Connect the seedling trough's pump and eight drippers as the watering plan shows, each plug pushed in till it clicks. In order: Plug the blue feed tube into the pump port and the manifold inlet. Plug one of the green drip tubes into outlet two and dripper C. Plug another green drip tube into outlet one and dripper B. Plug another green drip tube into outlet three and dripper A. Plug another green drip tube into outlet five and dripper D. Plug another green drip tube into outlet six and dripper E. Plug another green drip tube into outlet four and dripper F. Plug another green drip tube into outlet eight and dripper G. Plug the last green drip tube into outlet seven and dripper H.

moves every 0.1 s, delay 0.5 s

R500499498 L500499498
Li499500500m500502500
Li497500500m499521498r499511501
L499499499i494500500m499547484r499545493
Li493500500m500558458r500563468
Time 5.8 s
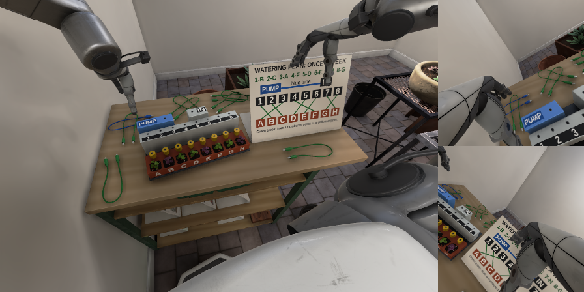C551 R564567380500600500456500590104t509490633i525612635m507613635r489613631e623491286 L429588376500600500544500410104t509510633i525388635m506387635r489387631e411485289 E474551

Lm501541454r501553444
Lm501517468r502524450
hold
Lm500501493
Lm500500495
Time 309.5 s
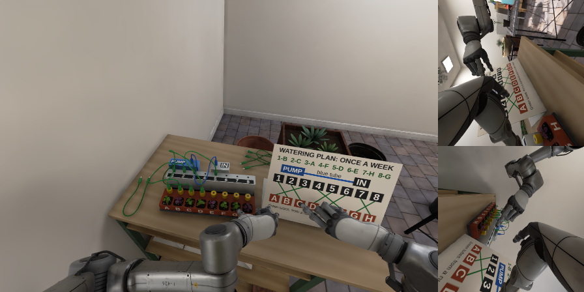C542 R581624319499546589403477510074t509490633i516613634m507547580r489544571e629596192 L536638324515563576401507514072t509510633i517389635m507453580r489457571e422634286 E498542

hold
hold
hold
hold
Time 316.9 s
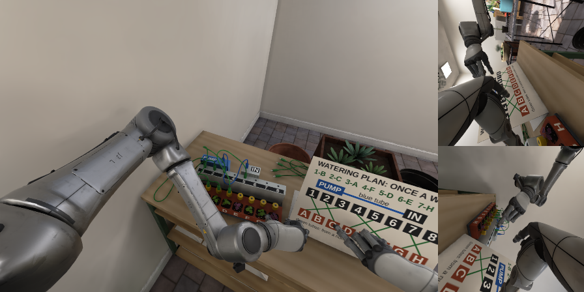C542 R593624305513546588406477526074t509490633i516613634m507547580r489544571e621596172 L551636318532564570408504539067t509506634i516392636m507453580r489457571e453565346 E507542

L499489514498520506500t502490491i500510491
L497488514499519506500t502490495i500510495
L496488513499519506500t502491498i501510498
L494489513499520506500i501506500
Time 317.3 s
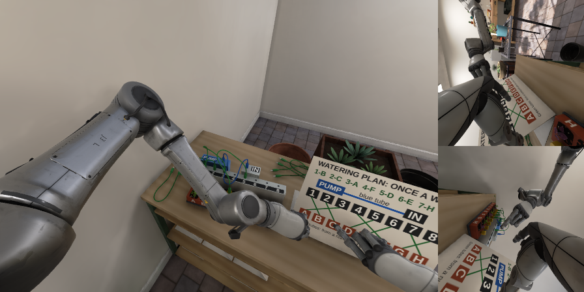C542 R593624305513546588406477526074t509490633i516613634m507547580r489544571e621596171 L554632322546567558422499562048t511493634i516406635m507453580r489457571e448552348 E507542

L493489514499520506500i501505500
L491489514500519506500t500497500i500504500
L489488515500519506500t501496500
L487489515501519506500t501496500i500502500
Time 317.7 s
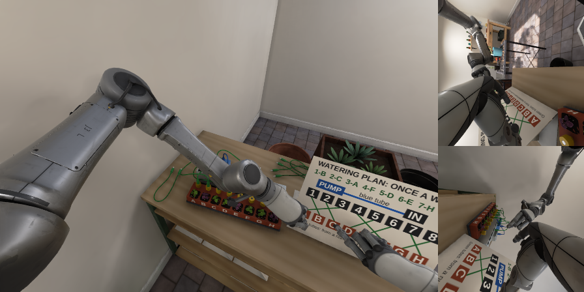C542 R593624305513546588406477526074t509490633i516613634m507547580r489544571e621596171 L555628327554572543442495581027t515480623i517420624m507453580r489457571e443545348 E508542

L485489515501519506500t500497499i501504499
L484489515501520506500t500493498i501509497m500500498r500500497
L481490516501520506500t500499500i500502500m500500501r500500501
L479491516502519506500i499497501m500500501r500500501
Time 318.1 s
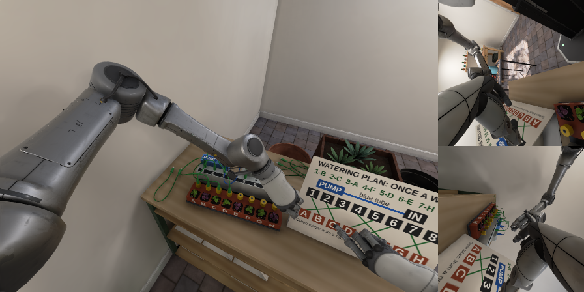C542 R593624305513546588406477526074t509490633i516613634m507547580r489544571e621596171 L552624332558577527467492594017t516474622i518427624m507453580r489457571e441542348 E507542

L477491516502519506500
L476492516502519506500
L473493517503519506500
L471494518503519506500
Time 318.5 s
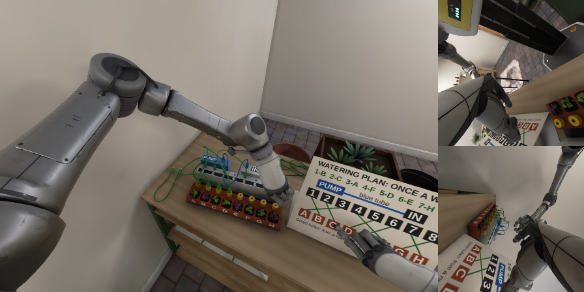C542 R593624305513546588406477526074t509490633i516613634m507547580r489544571e621596171 L547619338557581512495489599010t517469621i518432623m507453579r489457571e443538347 E507542

L468495518503520506500
L467496518504520506500
L464497519505519506500
L462498520505519506500
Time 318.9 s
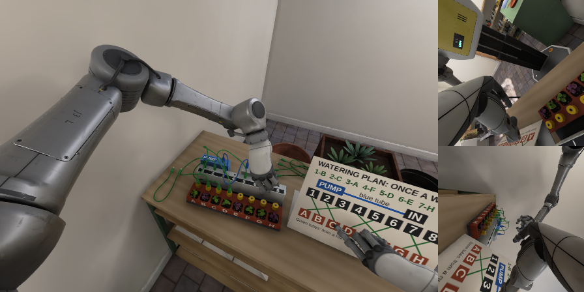C542 R593624305513546588406477526074t509490633i516613634m507547580r489544571e621596171 L538616344552585499523487597011t516469622i518430624m507453580r489457571e445535347 E507542

L461500521505519506500
L460501521505519506500e501490498
L458503521506519506500
L457505522507519506500
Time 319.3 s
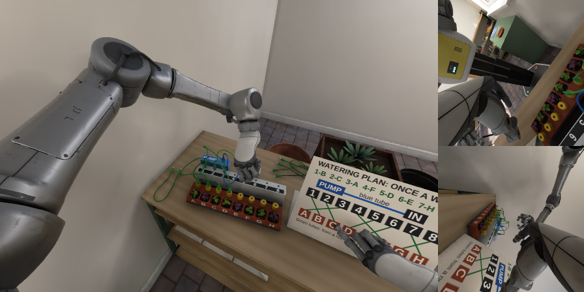C542 R593624305513546588406477526074t509490633i516613634m507547580r489544571e621596171 L525614351545589489549486586012t516469622i518429624m507453580r489457571e447531346 E507542

L456507523508518506500
L455509523508518506500
L455511524508518506500
L455513524509518507500
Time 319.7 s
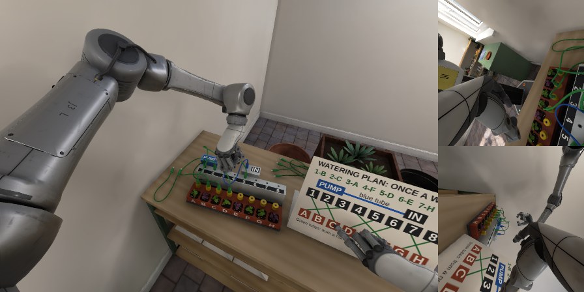C542 R593624305513546588406477526074t509490633i516613634m507547580r489544571e621596171 L509615360535593485571485569012t516469622i518429624m507453580r489457571e446528346 E507542

L456515524510518507500e493494498
L456517524510517506500e492496499
L458520525511517506500e491501500
L459522525512516506500e485509501
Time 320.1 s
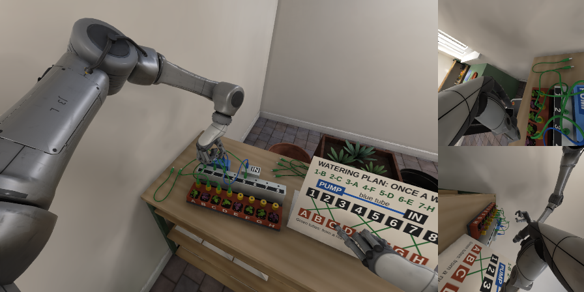C542 R593624305513546588406477526074t509490633i516613634m507547580r489544571e621596171 L492618369524596487587485547012t516469622i518429624m507453580r489457571e442524345 E507542

L461525525512516506500e487513502
L463528524512516506500e485517502
L466531524513516506500e488521503
L470535521513515506500e491524503
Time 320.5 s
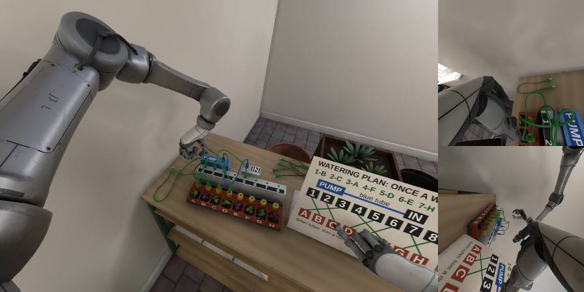C542 R593624305513546588406477526074t509490633i516613634m507547580r489544571e621596171 L474624380514599494597488522012t516469622i518429624m507453580r489457571e437522345 E508542

L479542515510512505500e495534504
L488547509507508503500e501542505
L494547503504504502500
L497541500
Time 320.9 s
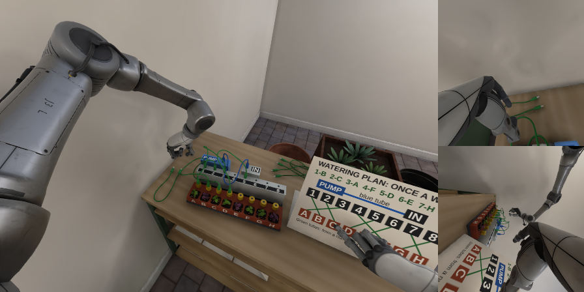C542 R593624305513546588406477526074t509490633i516613634m507547580r489544571e621596171 L458634391506600507600494498012t516469622i518429624m507453580r489457571e431527345 E508542

L499534499501501500500
L499526499
L499514498
L499505498
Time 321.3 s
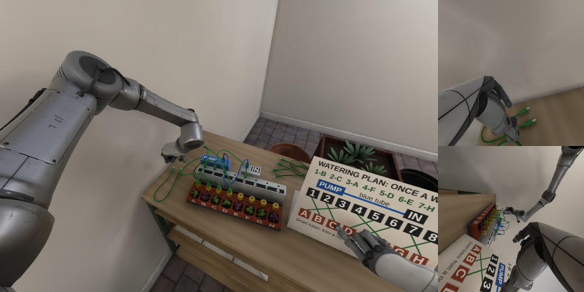C542 R593624305513546588406477526074t509490633i516613634m507547580r489544571e621596171 L449650398502598519598502481012t516469622i518429624m507453580r489457571e429539347 E507542

hold
hold
hold
hold
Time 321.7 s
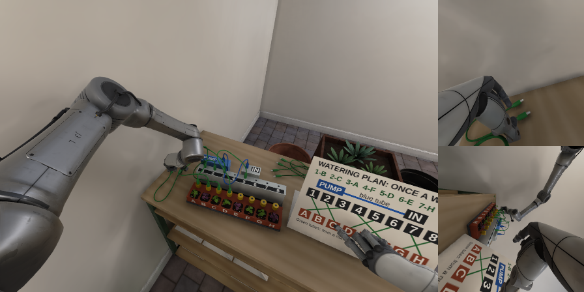C542 R593624305513546588406477526074t509490633i516613634m507547580r489544571e621596171 L449665399501598520598503479012t516469622i518429624m507453580r489457571e432551347 E507542

L499499500
hold
hold
L500499499
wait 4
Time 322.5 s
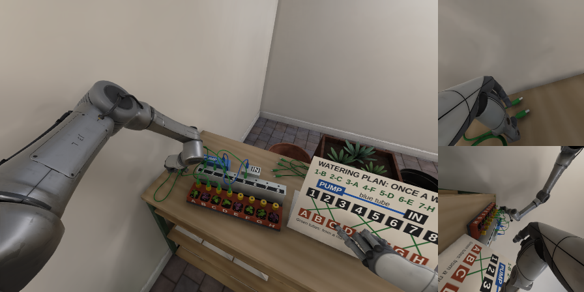C542 R593624305513546588406477526074t509490633i516613634m507547580r489544571e621596171 L449666399501598521598503479012t516469622i518429624m507453580r489457571e432553347 E507542

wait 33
L499507504
L498514507500501500500
L498519506
L499519503501501499500
L500516500
L499511499501501500500
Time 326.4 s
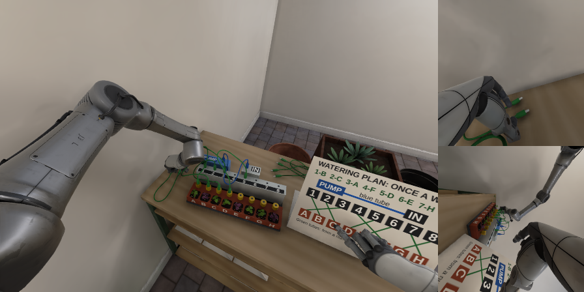C542 R593624305513546588406477526074t509490633i516613634m507547580r489544571e621596171 L449666399501598521598503479012t516469622i518429624m507453580r489457571e432552347 E507542

hold
L499502499
hold
hold
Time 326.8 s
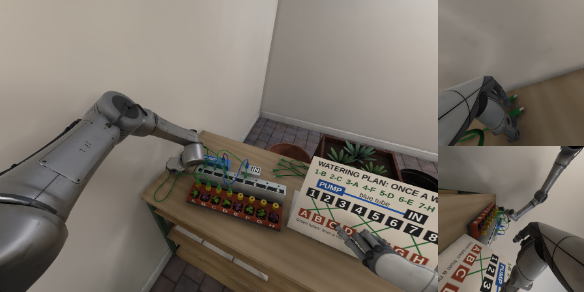C542 R593624305513546588406477526074t509490633i516613634m507547580r489544571e621596171 L449673401502598521598503478012t516469622i518429624m507453580r489457571e434559347 E507542

hold
hold
Lt500498501i500503500
Lt501496500i501505500
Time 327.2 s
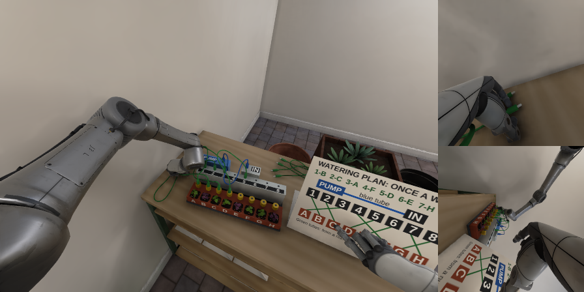C542 R593624305513546588406477526074t509490633i516613634m507547580r489544571e621596171 L449676402502598521597503477012t516469622i518429624m507453580r489457571e435562347 E507542

hold
Lt501496500i501505500
Lt500496500i500505500
hold
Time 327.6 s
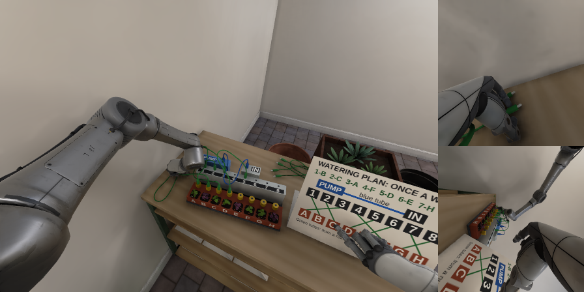C542 R593624305513546588406477526074t509490633i516613634m507547580r489544571e621596171 L449676402502598521597503477012t517469622i518429624m507453580r489457571e435562347 E507542

Lt500496500i500505500
Lt500497499i501504498
Lt501486494i503514492m500500497r500500497
Lt502476489i505523485
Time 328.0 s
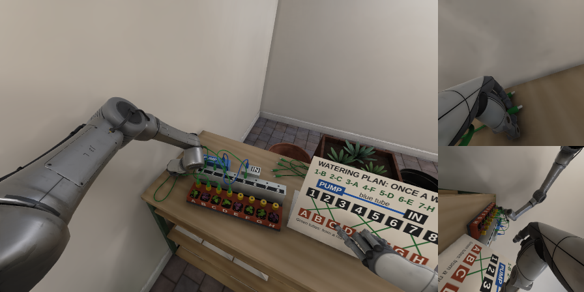C542 R593624305513546588406477526074t509490633i516613634m507547580r489544571e621596171 L449676402502598521597503477004t517464622i519435623m507453580r489457571e435562347 E507542

Lt503473487i505526483m500500496r500500497
L499499499t502477490i504522487m500500497r500500497
Lt501483494i503517491m500500497r500500497
Lt501489496i502512494m500500497r500500497
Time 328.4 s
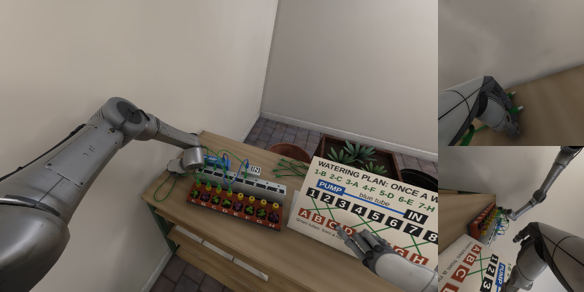C542 R593624305513546588406477526074t509490633i516613634m507547580r489544571e621596171 L449676402502598521597503477001t518462622i519437623m507453580r489457571e435562347 E507542

Lt501489497i502511495m500500497r500499497
Lt501489496m500500497r500499497
Lt501489496m500500497r500499497
Lt501489496i501512494m500500497r500499497
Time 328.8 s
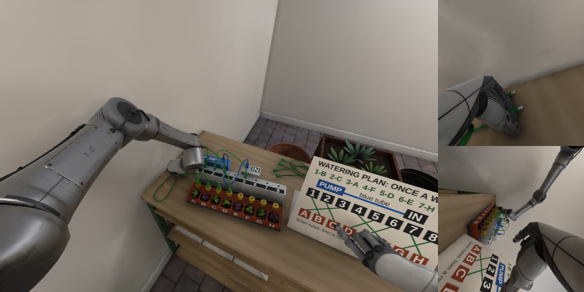C542 R593624305513546588406477526074t509490633i516613634m507547580r489544571e621596171 L449677402502598521597503477000t518460621i520439622m507453575r489457567e435562346 E507542

Lt501489496m500499497
Lt501489496r500499499
Lt501489496m500498499r500498499
Lt501489496
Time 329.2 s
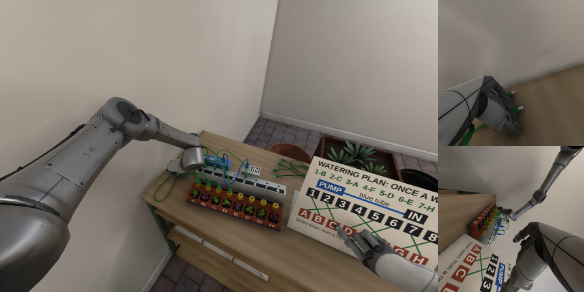C542 R593624305513546588406477526074t509490633i516613634m507547580r489544571e621596171 L449676402502598521597503477000t518461621i520438623m507453571r489456563e435562347 E507542

Lt501489496
Lt501489496
Lt501489496
Lt501489496
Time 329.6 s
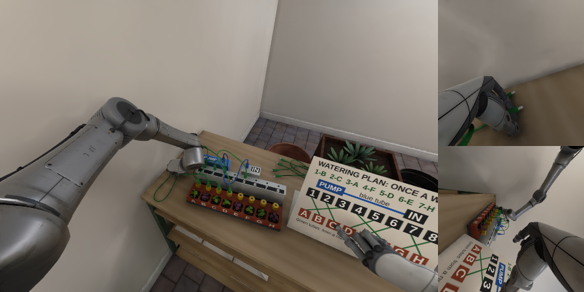C542 R593624305513546588406477526074t509490633i516613634m507547580r489544571e621596171 L449676402502598521597503477000t518461621i519438623m507451568r489453560e435562346 E507542

Lt501489496
Lt501489496
Lt501489496
Lt501489496
Lt501489496
Lt501489496
Lt501489496
Lt501489496
Lt501489496
Lt501489496
Lt501489496
Lt501489496
Lt501489496
Lt501489496
Lt501489496
Lt501489496
Lt501489496
Lt501489496
Lt501489496
Lt501489496
Lt501489496
Lt501489496
Lt501489496
Lt501489496
Lt501489496
Lt501489496
Lt501489496
Lt501489496
Lt501489496
Lt501489496
Lt501489496
Lt501489496
Lt501489496
Lt501489496
Lt501489496
Lt501489496
Lt501489496
Lt501489496
Lt500489496
Lt500489496
Lt500488496
Lt500488496
Lt500489496
Lt501487495i503513493
Lt500488496i502512494
Lt500489496
Lt501489496
Lt501488496
Lt500488496
Lt500488496
Lt501486494i503514492
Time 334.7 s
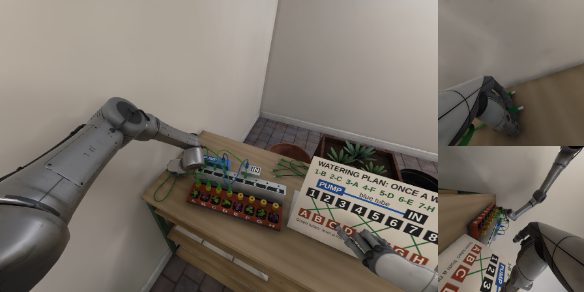C542 R593624305513546588406477526074t509490633i516613634m507547580r489544571e621596171 L449676402502598521597503477000t518461621i521438623m507451568r489453560e435562346 E507542

Lt500488496i502512494
Lt500489496
Lt501489496
Lt501487496
Lt500488496
Lt500488496
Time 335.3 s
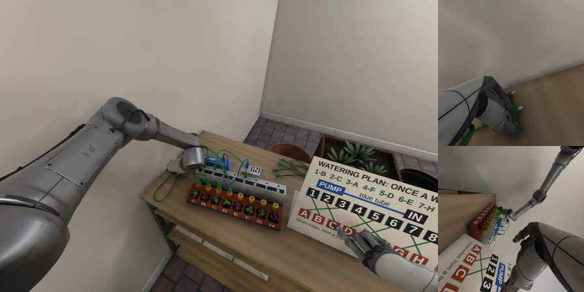C542 R593624305513546588406477526074t509490633i516613634m507547580r489544571e621596171 L449676402502598521597503477000t518461621i519438623m507451568r489453560e435562346 E507542

Lt501487495i503513493
Lt500488495i502512494
Lt500488495
Lt501489496
Lt500489496
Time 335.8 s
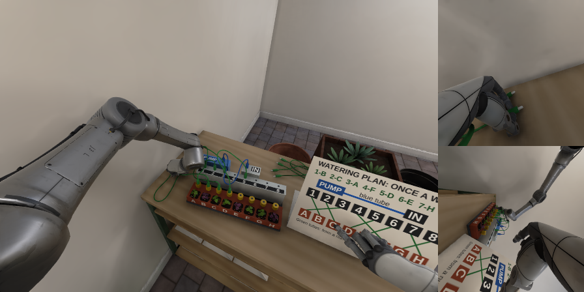C542 R593624305513546588406477526074t509490633i516613634m507547580r489544571e621596171 L449676402502598521597503477000t518461621i519438623m507451568r489453560e435562346 E507542

Lt500488496
Lt500488496
Lt500488496
Lt500488496
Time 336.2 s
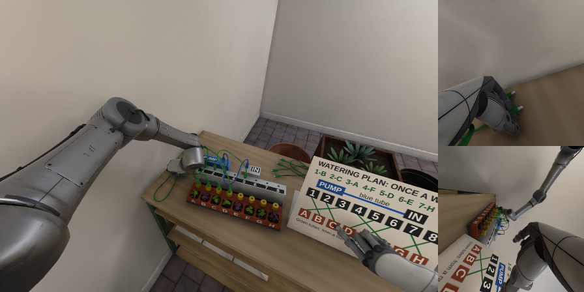C542 R593624305513546588406477526074t509490633i516613634m507547580r489544571e621596171 L449676402502598521597503477000t518461621i519438623m507451568r489453560e435562346 E507542

Lt500488496
Lt500488496
Lt500488495
Lt500488495
Lt500488496
Lt500488496
Lt500488496
Lt500488496
Lt500488496
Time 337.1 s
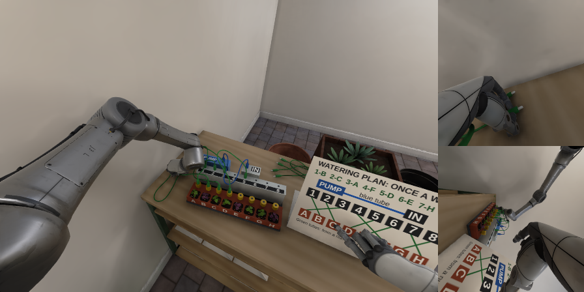C542 R593624305513546588406477526074t509490633i516613634m507547580r489544571e621596171 L449676402502598521597503477000t518461621i519438623m507451568r489453560e435562346 E507542

Lt500488496
Lt500488495
Lt500488495
Lt500488496
Lt500488496
Lt500488496
Lt500488496
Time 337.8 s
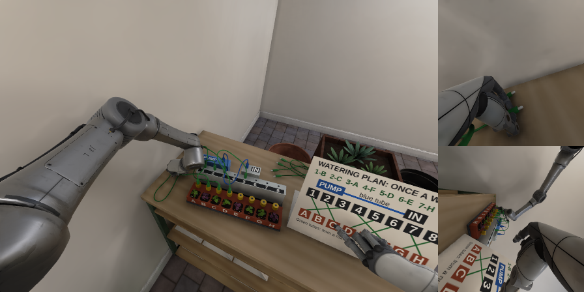C542 R593624305513546588406477526074t509490633i516613634m507547580r489544571e621596171 L449676402502598521597503477000t518461621i519438623m507451568r489453560e435562346 E507542

Lt500488496
Lt500488496
Lt500488495
Lt500488495
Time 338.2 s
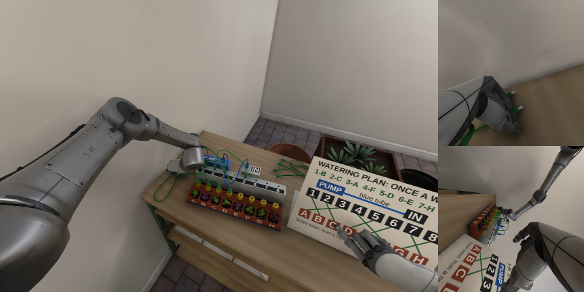C542 R593624305513546588406477526074t509490633i516613634m507547580r489544571e621596171 L449676402502598521597503477000t518461621i519438623m507451568r489453560e435562346 E507542

Lt500488495
Lt500488496
Lt500488496
Lt500488496
Lt500488496
Lt500488496
Lt500488496
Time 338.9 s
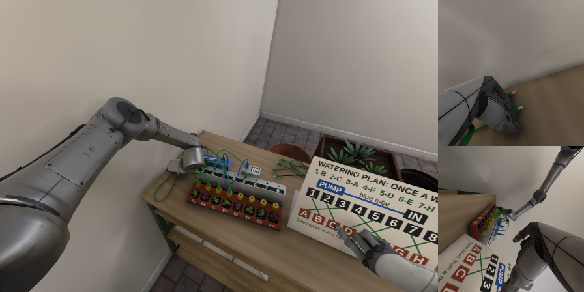C542 R593624305513546588406477526074t509490633i516613634m507547580r489544571e621596171 L449677402502598521597503477000t518461621i519438623m507451568r489453560e435562346 E507542

Lt500488495
Lt500488495
Lt500488496
Lt500488496
Lt500488496
Lt500488496
Lt500488496
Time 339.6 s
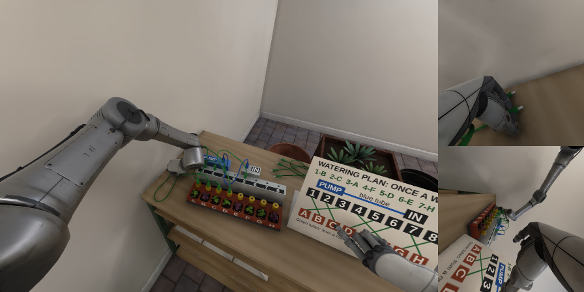C542 R593624305513546588406477526074t509490633i516613634m507547580r489544571e621596171 L449676402502598521597503477000t518461621i519438623m507451568r489453560e435562346 E507542

L499499500t500488496
L498495501t500488495
L496489503t500488495
L495482504t500488495
L495476505t500488496
L498470506500501501500t500488496
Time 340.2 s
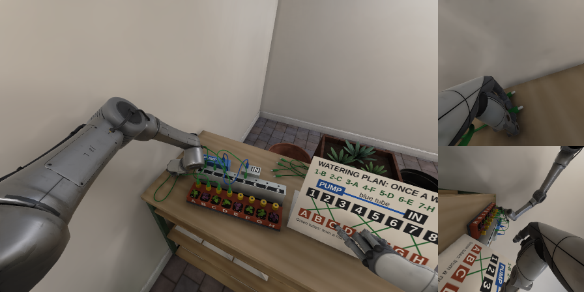C542 R593624305513546588406477526074t509490633i516613634m507547580r489544571e621596171 L449676402502598521597503477000t518461621i519438623m507451568r489453560e435562346 E507542

L499466506t499488496
L499459508500502502500t500488496
L499454510500502503500t500487495i503513493
L501448510500502504500t500487495
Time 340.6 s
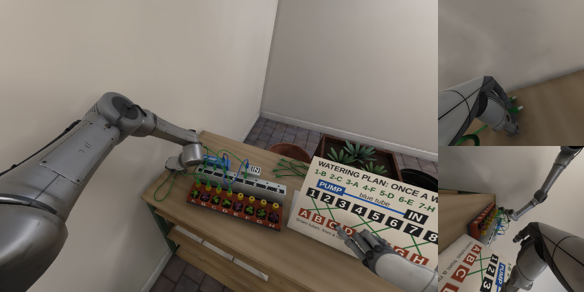C542 R593624305513546588406477526074t509490633i516613634m507547580r489544571e621596171 L448671403502598521597503477000t518461621i519438623m507451568r489453560e434559347 E507542

L504445508500503504500t500484493i503516491
L507443507501503505500t501481492i503519489e506463497
L509443507501504506500t501478490i502521487e510464496
L510444507501504507500t502476489i502523485
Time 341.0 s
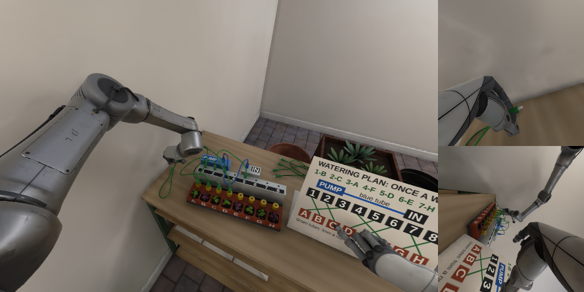C542 R593624305513546588406477526074t509490633i516613634m507547580r489544571e621596171 L447657406500598522597505475000t518461622i519438623m507451568r489453560e431549347 E507542

L510444506500504508500t502473487i506525483
L512444505500505508500t502473487
L513444505500506509500t502474487
L514444504500506510500t502474487
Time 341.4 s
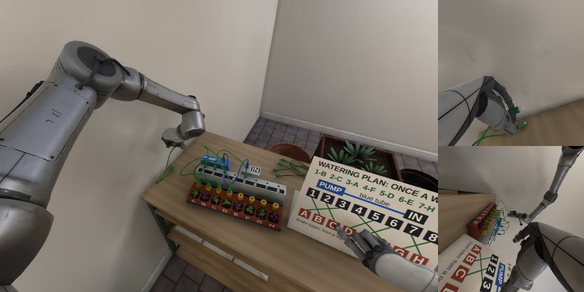C542 R593624305513546588406477526074t509490633i516613634m507547580r489544571e621596171 L450634410495597523595512471000t518461621i520439623m507451568r489453560e431533346 E508542

L515444504500506510500t502474487
L516445503500507511500t502474487
L516445502500508512500t501475488i505524484
L517446500500508513500t501481492i504519489m500500499
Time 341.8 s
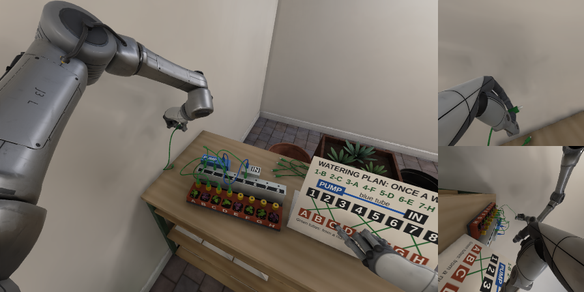C542 R593624305513546588406477526074t509490633i516613634m507547580r489544571e621596171 L454611413486596524591522465000t518460621i519439623m507451568r489453560e434519343 E507542

L518446499500508513500t500485495i503515492r500500499
L519447497499509514500t500488496i502513494e524475485
L519447496498509514500t500488495
L520448495498510515500t500489496i502512494
